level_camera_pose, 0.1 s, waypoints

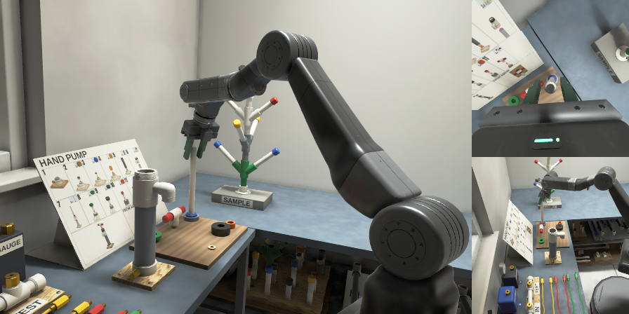R -127 238 1189, -25 92 29, 76 0 64, 40. Base. Camera 476, 1 20 98, 100 -6 0
R468559547475592529576500564040 B500500500

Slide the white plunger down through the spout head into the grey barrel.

R468561548474592529576501565000
